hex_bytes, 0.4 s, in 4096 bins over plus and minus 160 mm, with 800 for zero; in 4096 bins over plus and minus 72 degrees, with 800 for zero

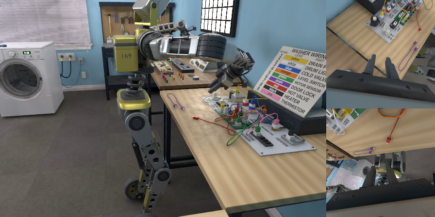R 234 333 1051, -54 71 45, -18 42 -89, 28. L 206 244 1596, 36 82 -45, -78 0 -62, 28. Base. Camera 515, 0 39 92, 100 0 0

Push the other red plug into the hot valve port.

9088D6B797936DEAC1BEE800800800800800800BED800800800
